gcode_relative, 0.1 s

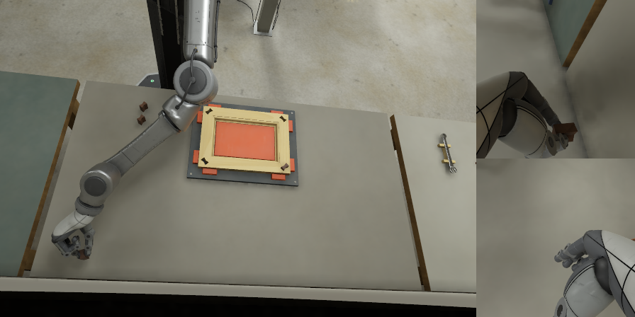R 608 -10 558, 44 88 17, 89 -45 2, 104, tips 9 -10 133, 25 112 135, 7 113 135, -11 113 131. L 858 370 73, 46 51 -73, -74 67 0, 0, tips 17 -39 134, 18 -59 135, 7 -48 71, -11 -45 62. Base. Camera 772 671 955, -40 -9 -91, -49 86 14

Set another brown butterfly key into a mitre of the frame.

T2 G91 G1 X-1.2 Y0.1 Z0.6 A0.0 B0.0 C0.0 S0.4
T2 M100 (thumb) 0.0 -3.2 -0.8
T2 M100 (index) 1.3 3.3 -0.9
T2 M100 (middle) 0.0 -1.1 -1.7
